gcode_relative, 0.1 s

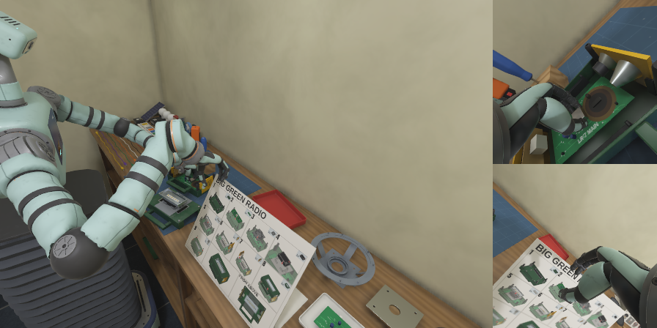R 452 -380 322, 7 0 -100, 100 2 7, 38, tips 13 14 105, 18 64 105, 4 65 105. L 539 70 23, 0 0 -100, -93 -36 0, 16, tips 13 -25 104, 18 -54 106, 3 -54 105. Base. Camera 207 -927 738, 47 72 -51, 85 -53 4

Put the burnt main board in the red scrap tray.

T1 G91 G1 X0.0 Y0.0 Z0.0 A0.0 B0.0 C0.0 S38.2
T2 G91 G1 X0.3 Y0.1 Z2.4 A0.0 B0.0 C0.0 S1.6
